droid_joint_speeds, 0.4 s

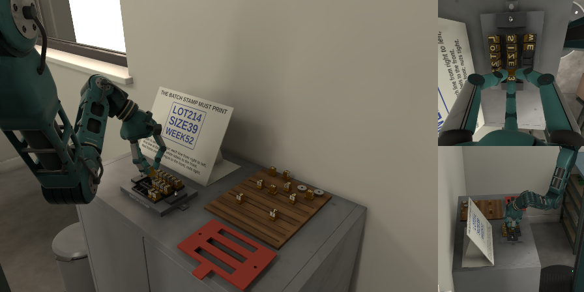R joints -59 16 107 -51 -106 -129, 361 260 977, 11 -15 -98, -95 27 -15, 13, tips 0 -15 153, 15 9 153, -10 6 151. Torso joints 764. Base. Camera 89 -520 1426, 49 76 -43, 84 -54 0

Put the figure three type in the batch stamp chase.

[-0.03, -0.01, -0.03, -0.02, 0.03, 0.05, 1.00, 0.000, 0.000, 0.000, 0.000, 0.000, 0.000, 0.000, 0.000, 0.000, 0.000, 0.000, 0.000, 0.000]
